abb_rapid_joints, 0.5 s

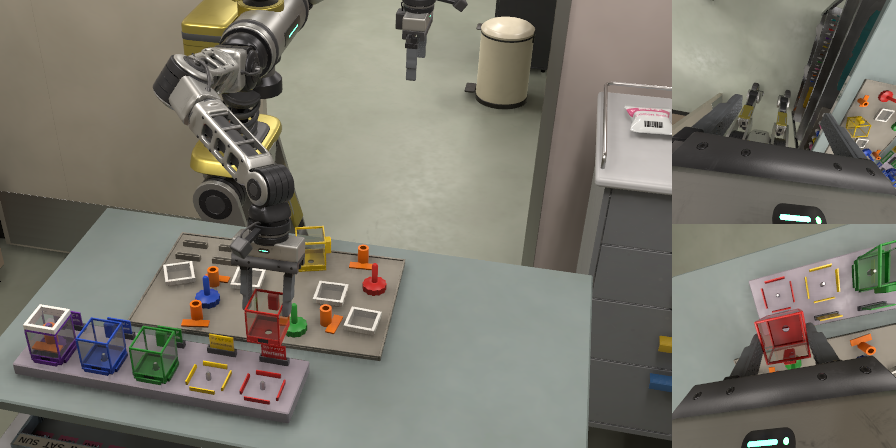R joints 2 111 -33 64 -68 67 56, 275 -736 159, 0 -23 -97, -100 0 0, 58. L joints 121 3 -95 78 -59 94 -106, 400 -53 307, 0 0 -100, 0 -100 0, 110. Torso joints 458. Base. Camera 675 -1867 1123, -20 80 -56, 97 24 0
T_ROB_R: MoveAbsJ [2.4,110.9,-33.0,63.7,-68.0,66.8,56.3], vmax, fine, tool0;
T_ROB_R: g_MoveTo 57.6;
T_ROB_L: MoveAbsJ [121.2,3.2,-94.6,77.8,-59.1,94.0,-105.6], vmax, fine, tool0;
T_ROB_L: g_MoveTo 110.0;
Set_torso [458.4];
Set_base [0.0,0.0,0.0];

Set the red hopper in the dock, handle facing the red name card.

T_ROB_R: MoveAbsJ [-31.9,105.2,-1.2,39.0,-64.5,69.8,42.6], vmax, fine, tool0;
T_ROB_R: g_MoveTo 52.7;
T_ROB_L: MoveAbsJ [121.2,3.2,-94.6,77.7,-59.0,94.0,-105.6], vmax, fine, tool0;
